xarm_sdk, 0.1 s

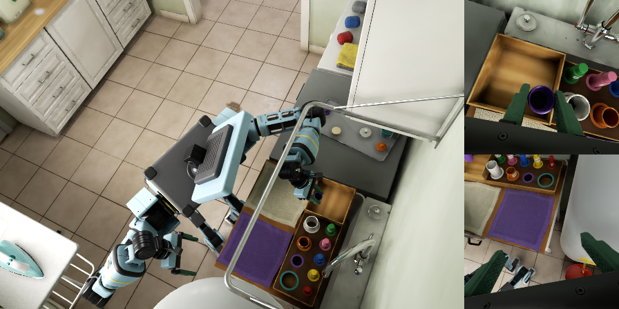R 340 -252 317, 42 40 -82, 69 -73 0, 110. L 506 261 170, 54 21 -82, 36 -93 0, 35. Base. Camera 800 -235 1596, -43 25 -87, 71 68 -16
right.set_servo_cartesian([339.8, -251.7, 317.1, 179.9, -35.2, 43.6])
right.set_gripper_position(850)
left.set_servo_cartesian([505.8, 260.5, 169.8, 179.8, -35.1, 21.2])
left.set_gripper_position(272)
base.move(0.0, 0.0, 0.0)

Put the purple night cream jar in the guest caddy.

left.set_servo_cartesian([518.6, 210.6, 170.8, 179.8, -35.1, 20.2])
left.set_gripper_position(243)
